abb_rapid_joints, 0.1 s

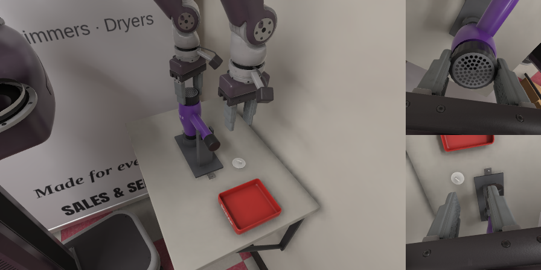R joints 14 40 21 88 -1 31 -93, 473 -296 256, -1 0 -100, -98 19 1, 40. L joints -33 59 14 69 0 39 133, 475 -85 211, 0 0 -100, -99 -16 0, 58. Torso joints 905. Base. Camera 149 -587 631, 43 57 -70, 80 -60 0
T_ROB_R: MoveAbsJ [14.3,39.8,21.3,88.3,-0.6,30.7,-92.6], vmax, fine, tool0;
T_ROB_R: g_MoveTo 40.0;
T_ROB_L: MoveAbsJ [-33.4,58.9,13.6,68.6,0.2,39.0,132.7], vmax, fine, tool0;
T_ROB_L: g_MoveTo 57.8;
Set_torso [904.6];
Set_base [0.0,0.0,0.0];

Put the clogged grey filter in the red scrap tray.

T_ROB_L: MoveAbsJ [-33.4,58.5,13.8,68.6,0.4,39.3,157.3], vmax, fine, tool0;
T_ROB_L: g_MoveTo 47.9;
Set_base [-0.1,0.0,0.0];
